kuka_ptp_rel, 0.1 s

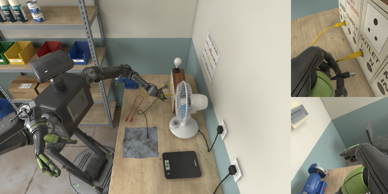R joints 30 117 26 137 80 -93 147, 345 -358 1375, 89 10 -45, 13 -99 5, 96, tips 15 -12 123, 21 106 124, 4 106 125, -13 107 122, -28 104 102. L joints 48 59 -57 94 31 -96 148, 511 471 900, 46 6 -89, 33 -94 11, 2, tips 18 -34 106, 19 -57 108, 7 -45 63, -10 -43 56, -22 -42 51. Torso joints 459. Base. Camera 720 -561 1977, -24 66 -71, 95 32 -2

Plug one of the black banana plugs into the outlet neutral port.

L: PTP_REL {A1 0.79, A2 -1.09, A3 0.27, A4 -1.88, A5 0.30, A6 -0.48, A7 -0.45}
L: GRIP(0.2)
